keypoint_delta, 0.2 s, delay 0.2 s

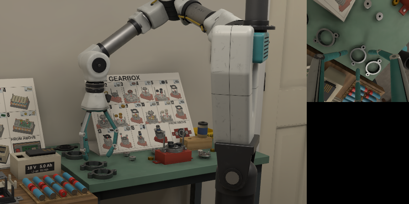R -175 452 1541, 0 100 0, 58 0 -82, 77, tips 0 -45 200, 39 23 199, -39 22 199. Base. Camera 500, 1 18 98, 100 -4 0

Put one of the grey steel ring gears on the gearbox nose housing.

R500518500497501502503500495t500500500i500500500m500500500 B500500500
